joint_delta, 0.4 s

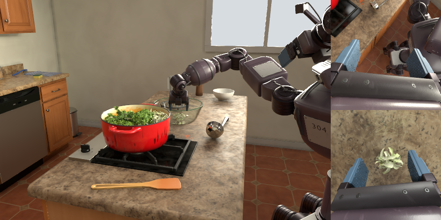R joints 89 126 -86 100 -93 83 121, 431 -729 994, -26 -37 -89, -83 56 0, 80. L joints 113 49 -20 108 -53 86 -1, 487 18 1344, -27 -76 -60, -96 28 8, 94. Torso joints 131. Camera 1195 527 1436, -45 -84 -30, -88 48 0

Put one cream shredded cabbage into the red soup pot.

R512489463502494482531500 L501500500500500500500500
